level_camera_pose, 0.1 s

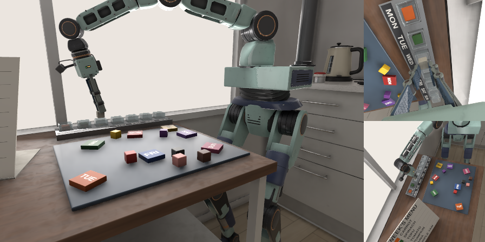R -314 139 841, 21 97 13, -53 0 85, 24. Base. Camera 235, 0 23 97, 100 0 0
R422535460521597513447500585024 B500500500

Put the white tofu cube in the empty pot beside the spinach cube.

R422538460521597513447500585000
